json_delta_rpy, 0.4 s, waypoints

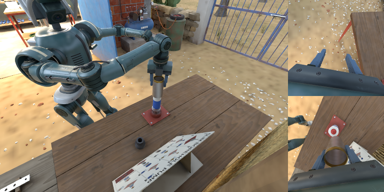R 577 -99 308, 0 -1 -100, 100 1 0, 58. L 533 441 195, 47 20 -86, 40 -91 1, 64. Base. Camera 603 -638 725, -14 71 -69, 98 18 -1

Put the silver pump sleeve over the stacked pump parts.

{"right": {"position": {"x": 2.0, "y": 0.4, "z": -14.0}, "rotation": {"roll": -0.1, "pitch": -0.1, "yaw": 4.7}, "grip": 0.43}, "left": {"position": {"x": -0.6, "y": -0.4, "z": 0.8}, "rotation": {"roll": 0.0, "pitch": -0.1, "yaw": 0.0}}, "base": {"forward": 0.1, "left": 0.1, "turn_left": 0.0}}
